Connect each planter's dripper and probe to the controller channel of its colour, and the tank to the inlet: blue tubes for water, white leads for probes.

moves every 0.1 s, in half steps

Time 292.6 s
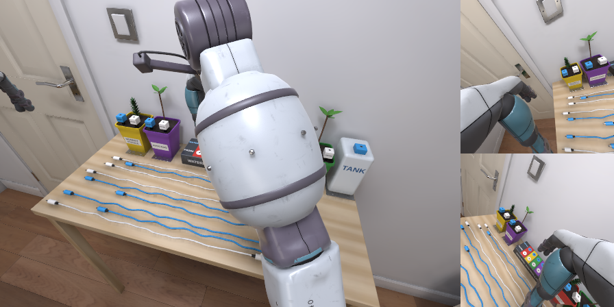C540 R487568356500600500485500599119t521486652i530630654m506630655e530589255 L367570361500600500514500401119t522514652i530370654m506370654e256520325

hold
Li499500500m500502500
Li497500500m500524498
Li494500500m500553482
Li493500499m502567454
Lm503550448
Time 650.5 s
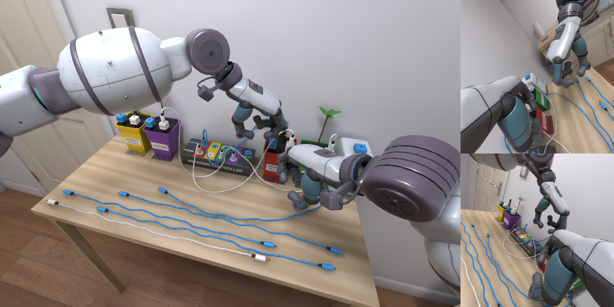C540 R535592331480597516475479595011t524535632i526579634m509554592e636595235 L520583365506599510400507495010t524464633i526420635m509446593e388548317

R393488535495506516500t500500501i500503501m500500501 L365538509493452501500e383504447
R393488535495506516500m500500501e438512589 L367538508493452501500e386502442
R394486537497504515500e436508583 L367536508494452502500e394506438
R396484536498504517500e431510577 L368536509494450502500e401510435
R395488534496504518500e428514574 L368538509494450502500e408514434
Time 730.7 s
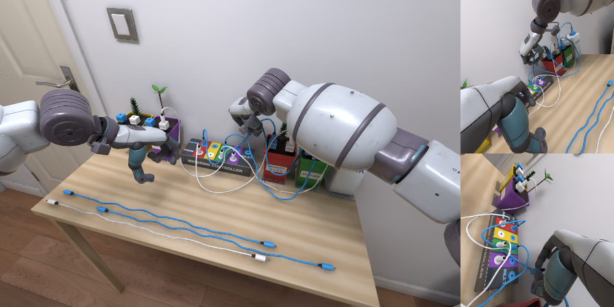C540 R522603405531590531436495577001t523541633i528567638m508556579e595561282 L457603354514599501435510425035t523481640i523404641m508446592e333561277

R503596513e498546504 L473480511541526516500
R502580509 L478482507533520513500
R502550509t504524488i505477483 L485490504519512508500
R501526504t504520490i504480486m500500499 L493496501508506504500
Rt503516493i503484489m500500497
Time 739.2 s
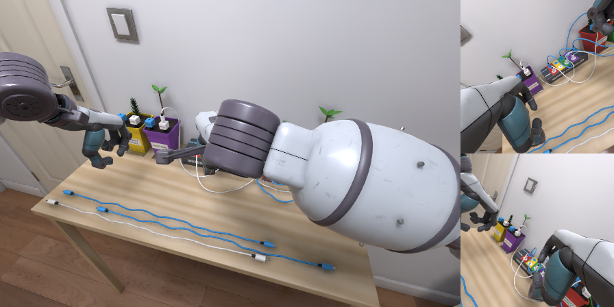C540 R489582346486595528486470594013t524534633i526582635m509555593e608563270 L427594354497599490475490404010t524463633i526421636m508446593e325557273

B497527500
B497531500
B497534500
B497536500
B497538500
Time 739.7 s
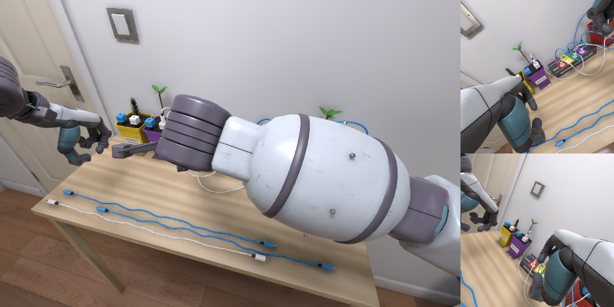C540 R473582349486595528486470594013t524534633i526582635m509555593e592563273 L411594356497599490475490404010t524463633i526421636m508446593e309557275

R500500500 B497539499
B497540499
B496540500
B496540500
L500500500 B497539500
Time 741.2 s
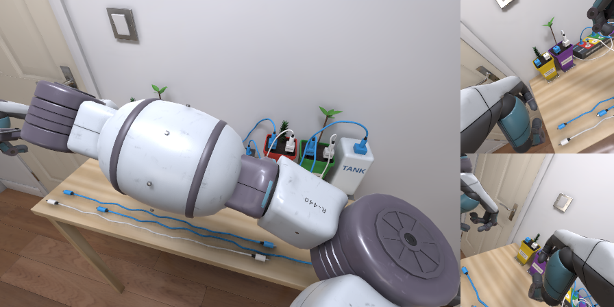C540 R429582356487595528486470594013t524534633i526582635m509555593e548563280 L367594364497599490475490404010t524463633i526421636m508446593e265557283

hold
hold
hold
hold
hold
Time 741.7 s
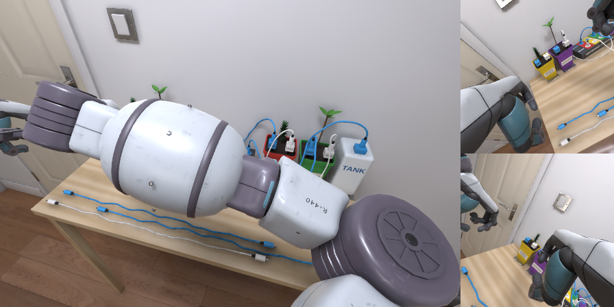C540 R429582356486595528486470594013t524534633i526582635m509555593e548563280 L367594364497599490475490404010t524463633i526421636m508446593e265557283

hold
hold
L502528499t500499500
R502500499 L503560500
R503500498 L503594500
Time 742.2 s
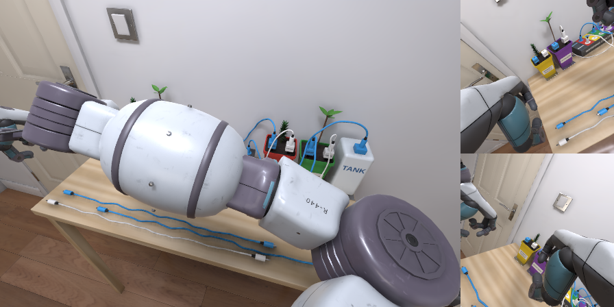C540 R429582356487595528486470594013t524534633i526582635m509555593e548563280 L368602364497599490475490404009t524463633i526421636m508446593e265558283

L504612502502502499500
R503500498 L504622502e494526495
R503500498 L504618502e496522498
R503500498 L504596499e497518500
L504572499503502500500
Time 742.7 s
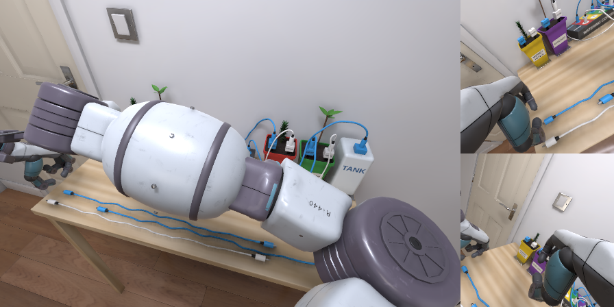C540 R430582356487595528486470594013t524534633i526582635m509555593e549564279 L369629364497600491474490404009t524463633i526421636m508446593e264565283

L503536500
hold
hold
R502500499 L500500500
hold
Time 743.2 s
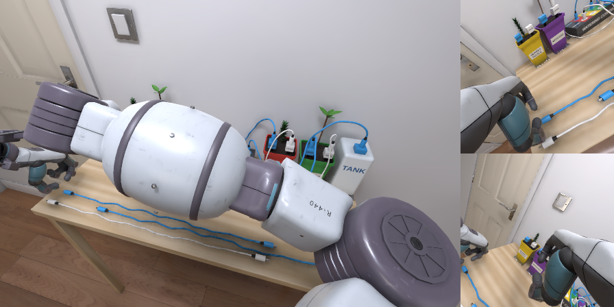C540 R430582356487595528486470594013t524534633i526582635m509555593e549563279 L369632364497600492473491404009t524463633i526421636m508446593e264566283

L500510500
L499524498
L499536498499502498500
L499540498
L499536498
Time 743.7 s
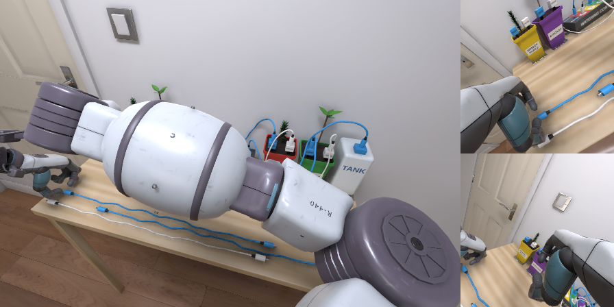C540 R430582356487595528486470594013t524534633i526582635m509555593e549563279 L369639364498600491472491404009t524463633i526421636m508446593e264568283

L500524497
L500512497
hold
hold
hold
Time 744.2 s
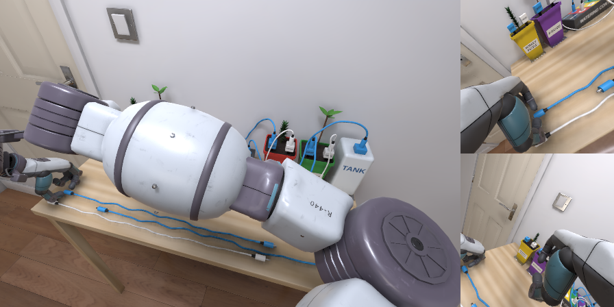C540 R430582356486595528486470594013t524534633i526582635m509555593e549563279 L369642363498600491472491404009t524463633i526421636m508446593e264569283

hold
R490500503498502504500 Lt500497500i500504500
R480502503498504507500 Lt500496500i500505500
R468504505497504512500 Li501505500
R462504507497506515500 L498502501t500497500i501505500
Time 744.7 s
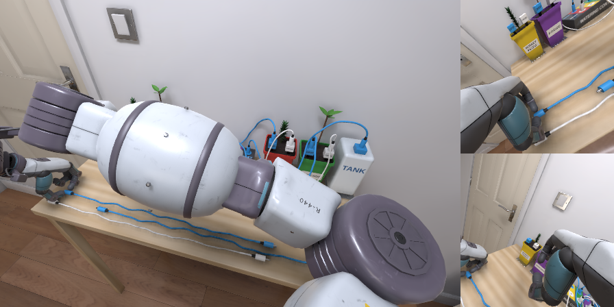C540 R426582356481594527491471595013t524534633i526582635m509555593e547565281 L369642363498600491472491404003t525459633i527426636m508446593e264569283

R461504508497506515500e478514520 Li501505500
R459504506497506515500e473510521 Lt499497500i500505500
R459504506497504515500e476512518 Lt499502500i500505500
R459506506495504516500 Lt500498499i500503498m500500499
R461504508495506516500 Lm500500497
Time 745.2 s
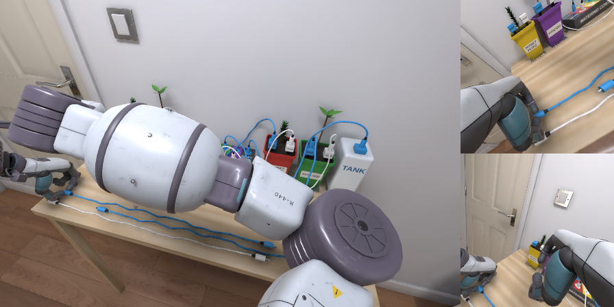C540 R415583358470592524499474597013t524534633i526582635m509555593e540569286 L369642363498600491472491404000t524459633i527431636m508446593e264568283

R461504508497506515500 L500496500t501494498i501503498
R459504506497506515500 L502470503i501504498m500500497
R459504506497506515500 L505442506496502498500t501494498i501505498m500500497
R459504506495506516500e474518518 L513432507478508492500t501494498m500500497
R461506505497504515500e472518517 L520440510461512485500i501506497m500500497
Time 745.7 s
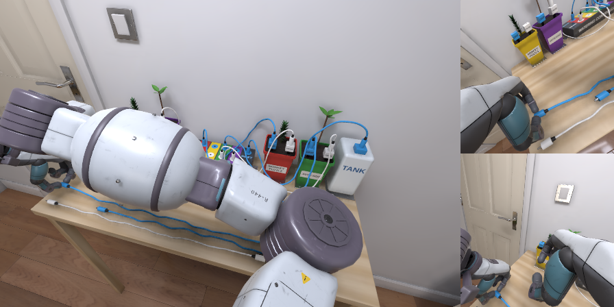C540 R404584359458588523507478597013t524534633i526582635m509555593e533574291 L371631364501598482468484407000t524458633i527430636m509446588e265566284

R461506508497504515500e474520515 L526454510451514482500t501493497i501507497
R462508509497506515500e475524514 L529464511450516481500
R461512508497506515500e471526515 L529472508450516481500t501492497i501508496m500500499
R462518507497506515500e474530512 L527476509450516481500t501491496i501508495m500500498
R468524507497504512500 L529478508450516481500
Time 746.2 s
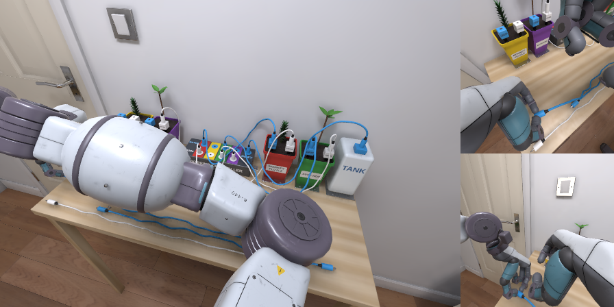C540 R394586361448583522514483597013t524534633i526582635m509555593e526580295 L378622364510581442452453426000t524457633i527430636m509446585e275564296

R476532508498502507500 L529480508450516481500t501490496i502510495e555504558
R483538508 L529480505451516480500e557510557
R488538507500500503500 L529480505451514480500t501489495i502511494m500499499e563512558
R492536506 L525484503456514483500
R496534508 L522484503463512485500t502488494m500499498
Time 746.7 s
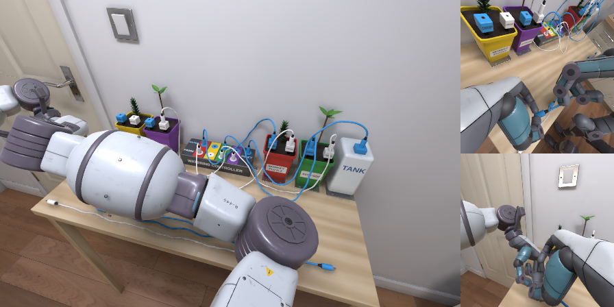C540 R390595363446582522515484598013t524534633i526582635m509555593e523586296 L385616365511550414435438456000t524457633i527430636m509445584e289566310

R499552511 L513494500477506493500t502487494i503512493
R499566516 L504498502490502497500
R501564514e501538494 Lt502486493i503513492m500500499
R500548510e502526496
R501526504e502512499 Lt502486493i500514491m500500498
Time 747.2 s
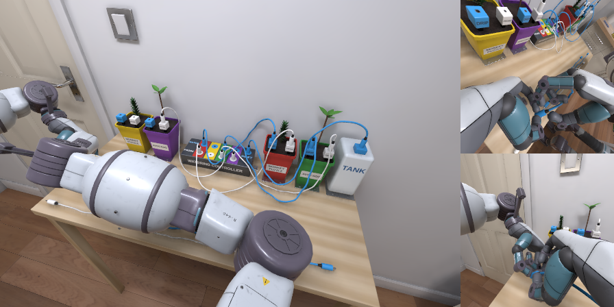C540 R390609367446582521515484598013t524534633i526582635m509555593e523595294 L386615364510543410432437462000t525457633i531430636m509445582e293569314

L500498500
Lt502485492i500515491
hold
Lt502484491i501516490m500500499
Lt504483490
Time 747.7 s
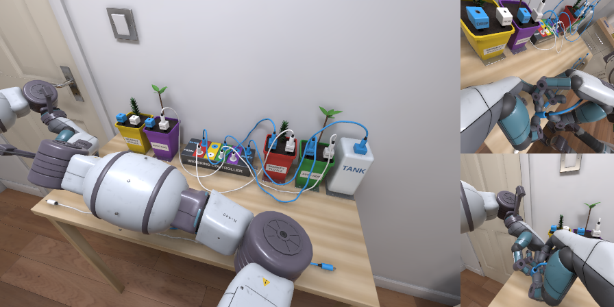C540 R390609367446581522515484598013t524534633i526582635m509555593e523595294 L386615364510543410432437462000t522456633i535433635m509445580e293569313

hold
hold
hold
Lt505483491i500516490m500499499
hold
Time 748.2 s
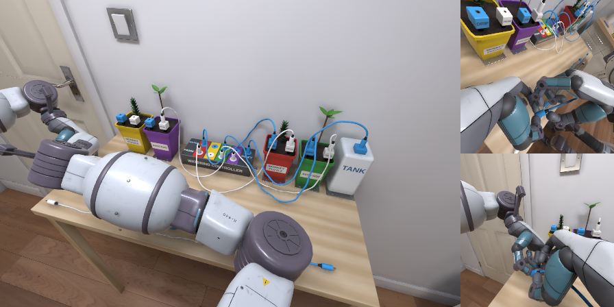C540 R390609367446582522515484598013t524534633i526582635m509555593e523595294 L386615364510543410432437462000t524456633i528431636m509444579e293569313

hold
hold
hold
hold
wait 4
R499506496508508504500
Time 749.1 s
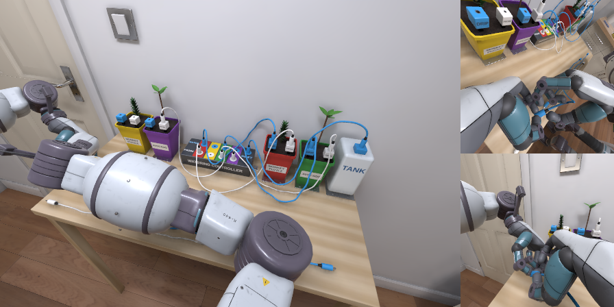C540 R390609367446582522515484598013t524534633i526582635m509555593e523595294 L386615364510543410432437462000t524457633i527431636m509444579e293569313

R500510490516516511500
R501516484521518514500
R502512486520518512500
R500510490512512509500
hold
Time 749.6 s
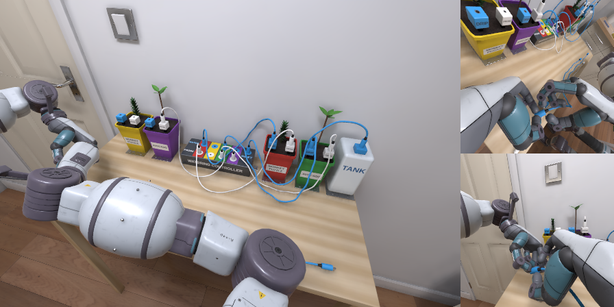C540 R390611365443572540530473592013t524534633i526582635m509555593e522607291 L386615364510543410432437462000t525457633i527431636m509444579e293569313

hold
hold
hold
Rm500499500
hold
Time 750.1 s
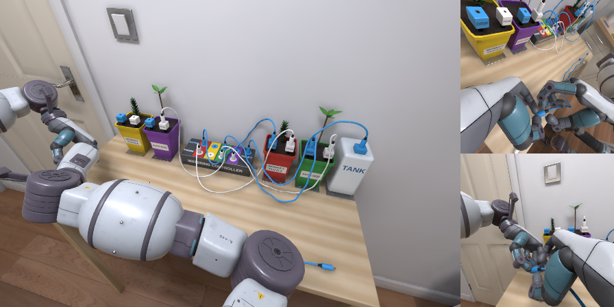C540 R390612365443572540530473592013t524534633i526582635m509555593e522607291 L386615364510543410432437462000t525457634i527431636m509444579e293569313

hold
R496506501510506510500t500501500i500499500e495526491
R490512500516510518500t500505500i500496500
R487514500514508515500
R488508504506504508500i501496500m500501500
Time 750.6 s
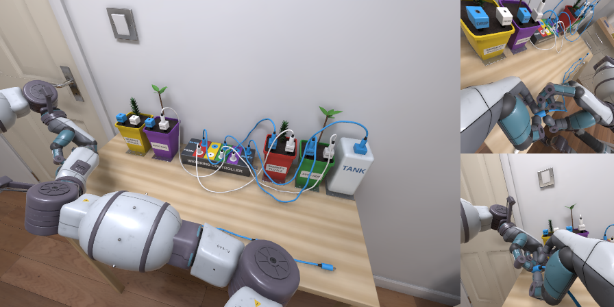C540 R389613365440564547536469588008t524538633i526579635m509554592e521614289 L386615364510543410432437462000t525457634i527431636m509444579e293569313

Ri501496500
Rt500501500i501496501
Rt500501500i500496501
Rt500503500i500495500
Rt500504500i500495500
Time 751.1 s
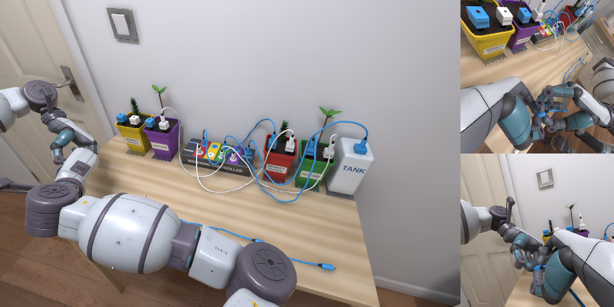C540 R388613365439563548537469588003t524540633i527573636m509555591e520615289 L386615364510543410432437462000t525457634i527431636m509444579e293569313

Rt500501500i501494500
Rt501508496i502492496m500499500
Rt502517491i503483490m500499497
Rt503525486i504477484m500500496
R497502500t503524487i502478485m500500496
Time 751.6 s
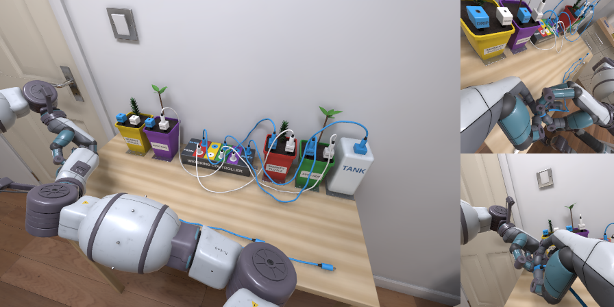C540 R388613366439563548537469587000t524543632i532570636m509555589e520615289 L386615364511543410432437462000t525457634i527431636m509444579e293569313

Ri499479486m500500496
Ri502478485m500500496
Rm500500496
hold
Rm500500496
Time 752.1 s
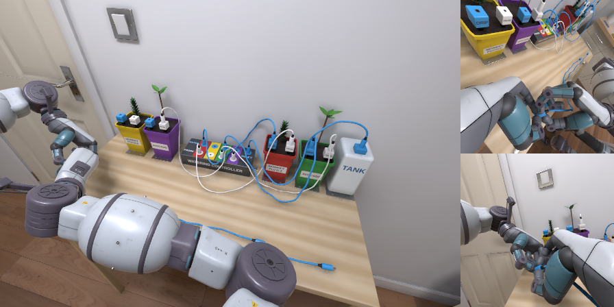C540 R388613366439563548537469587000t523543633i527570636m509556586e520615289 L386615364510543410432437462000t525457634i527431636m509444579e293569313

hold
hold
Rm500500496
hold
hold
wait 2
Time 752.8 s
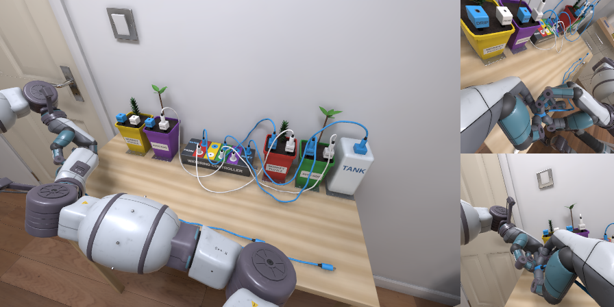C540 R388613366439563548537469587001t523543633i527570636m509557582e520615289 L386615364510543410432437462000t525457634i527431636m509444579e293569313

Rm500500497
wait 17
Lt502482490
hold
hold
hold
hold
hold
hold
hold
hold
hold
hold
hold
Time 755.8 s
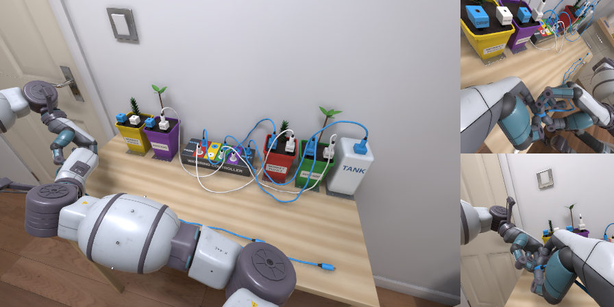C540 R388613366439563548537469587001t523543633i527570636m509557581e520615289 L386615364510543410433437462000t525457634i527431636m509444579e293569313

hold
Rm500499498
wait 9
Lt502486493i503513492
L498500501t501495498i501505498
Lt500501500i499500500
L497500502i499499500
L494504505t500501500
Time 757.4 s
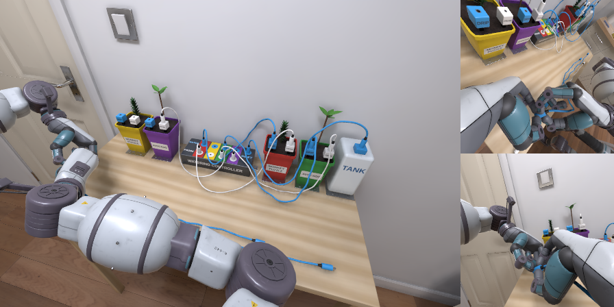C540 R388614365439563548537469587001t523543633i527570636m509557580e519616289 L386615365511543410432437462001t524458634i527429637m509444579e293569313

Rt503520490i504481488m500499498 L489506509t500502500i500499499
Rt503517492i503484490m500500497 L478508517t500504500i500497499e502498503
Rt502513495i502488493e501496502 L471508528t500506500i499491499m500501504e508496507
Rt502511496i501489494 L468506537t500509501i499490499m500502508
Rt502511495m500499499 L474502541t500506500m500502509
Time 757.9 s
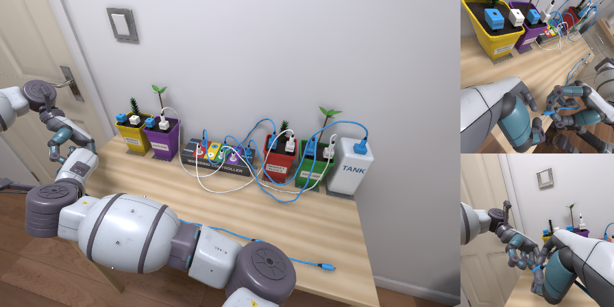C540 R388613366439563548537469587001t523543633i527570636m509557578e520615289 L380617370511543410432437462010t524464634i526422636m509445583e295569315

L482502526t500503500m500501509
Lt500499499m500500506
Rt502513495i502488493m500499500
Ri503487493 Lm500500502
Ri503487492 Lm500500501
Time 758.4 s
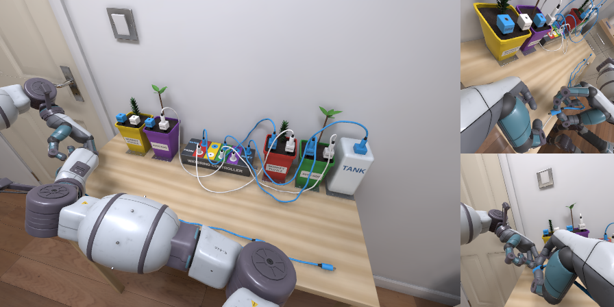C540 R388614366439563548537469587000t523543633i527570636m509556579e520615289 L378617373511543410432437462013t524466633i526418635m509446592e296569316

R506494508501494494500t503514494i503486492 L500496500506500501500t500503500i500496500
R519484521501486484500t503515493i502485491 L500490497516502501500t500507501i499493500
R535472536500478474500t503516493i502484491e548418506 L501482494530504499500t500510501i499490500
R546462546500470467500t503517492i502483490e558386506 L503476490540504499500t499511505i498490504
R553456552500464462500t503520490i501481488e558366503 L501472489547504499500t498508505i498492506
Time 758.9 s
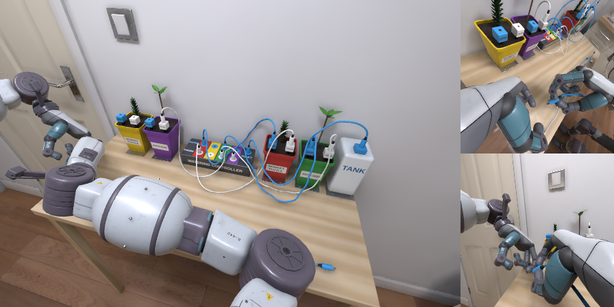C540 R394609372444572541519464591000t523543633i527570637m509556579e527601290 L378615373509558419432445453027t524475635i525408636m509446593e291566312

R556454555499460460500t504522489i505479486e553358499 L500472487548506500500t498505505
R557454557498460458500t504524487i505477484 L500474487548506500500
R555454558499462460500t504525487 L501474489547504499500
R554454557501462459500 L501474489549504498500e451486450
R553456555501462459500i505476484 L500476487549506498500
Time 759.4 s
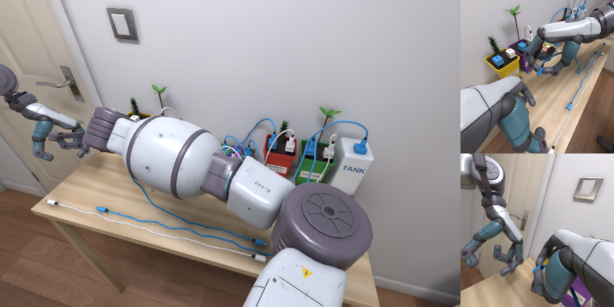C540 R408600385462589525475465590000t523543633i527570637m509556579e535567290 L378609371506587450429469437034t522480640i523404641m509446593e278562300

R553452555501462459500 L501476484547506499500t501501500
R553454555499464460500 L499478486547506499500
R551456556501464459500 L500478487547504499500
R550460555501462459500 L500480487547504499500
R549472563499464460500 L500480487547506499500
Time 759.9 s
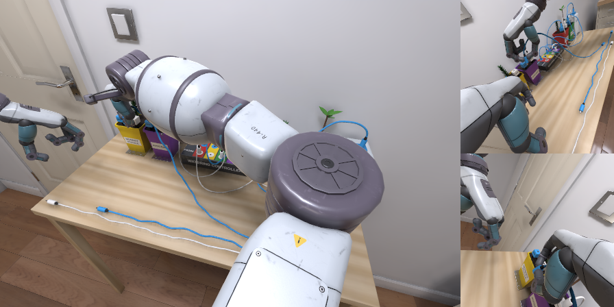C540 R422589398489598517438480576000t523543633i527570637m509556579e528549292 L379604370505599490426497433035t523481640i523404641m509446593e268562287

R550490577500468464500e433494537 L500480487547506499500
R541516579500476474500e437508534 L500484487543506500500e468506452
R528532569502488486500 L500490490534504499500e474502460
R514530545501496494500 L501492494522502498500
R506518521
